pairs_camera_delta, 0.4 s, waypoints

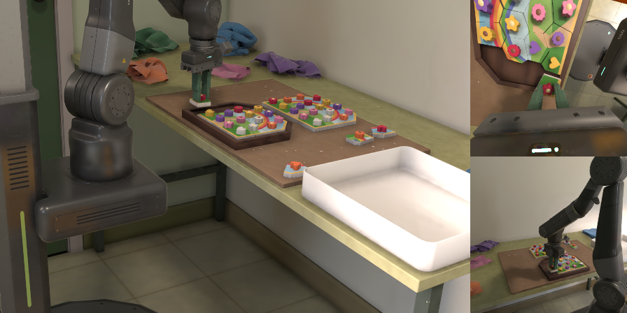R -89 -161 1833, -5 92 39, -64 27 -72, 22. Base. Camera 632, 4 -92 -38

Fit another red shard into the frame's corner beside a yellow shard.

position x=+0 y=+13 z=+6 grip=-10 | base forward=+0 left=+0 turn_left=+0.0
